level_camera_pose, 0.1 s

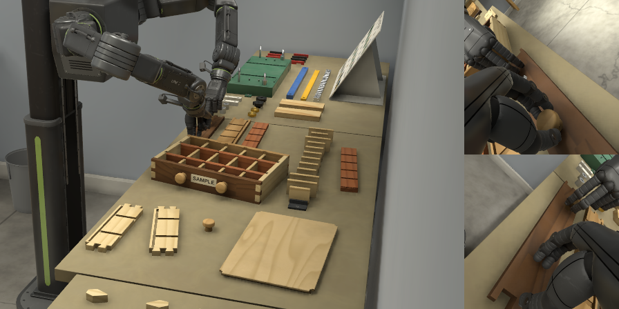R -84 695 1830, -1 100 -6, 23 6 97, 38, tips 13 14 104, 20 64 105, 5 65 105, -8 34 56, -18 33 50. L -42 684 1994, 1 100 2, 35 -2 93, 19, tips 14 -24 104, 21 -55 106, 5 -55 105, -8 -36 47, -18 -35 42. Base. Camera 720, 2 38 93, 100 -4 0
R479674708499600494523506597038t500500500i500500500m500500500r500500500l500500500 L489671748501600502535498593019t500500500i500500500m500500500r500500500l500500500 B500500500

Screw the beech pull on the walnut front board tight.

R479675707498600492523508597040i501503501m500501500r499500500 L490671748500600500581500558004t501476491i497515495m499511496r500501501
